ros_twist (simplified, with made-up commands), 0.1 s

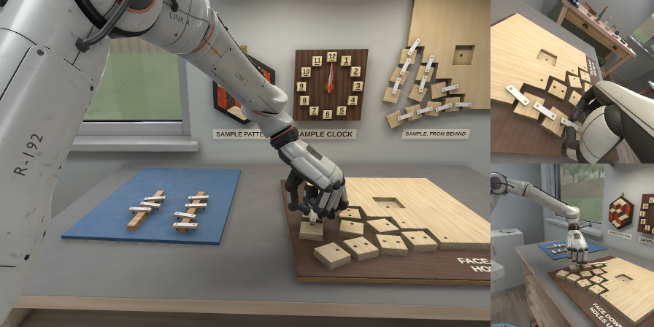R 411 -524 39, 4 5 -100, -64 -77 -7, 4, tips 25 48 155, 26 86 157, 9 63 94, -14 59 83, -31 57 75. Base. Camera -145 -185 389, 90 -28 -32, -30 -95 -1

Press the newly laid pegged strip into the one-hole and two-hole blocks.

twist: {linear: {x: 0.093, y: 0.025, z: 0.017}, angular: {x: 0.00, y: 0.00, z: 0.00}}
gripper: {position: 0.004}
thumb: {thumb_x: 0.000, thumb_y: 0.000, thumb_z: 0.000}
index: {index_x: 0.000, index_y: 0.000, index_z: 0.000}
middle: {middle_x: 0.000, middle_y: 0.003, middle_z: 0.049}
ring: {ring_x: 0.000, ring_y: 0.000, ring_z: 0.000}
little: {little_x: 0.003, little_y: -0.018, little_z: 0.003}
cmd_vel: {linear: {x: 0.000, y: 0.000}, angular: {z: 0.00}}
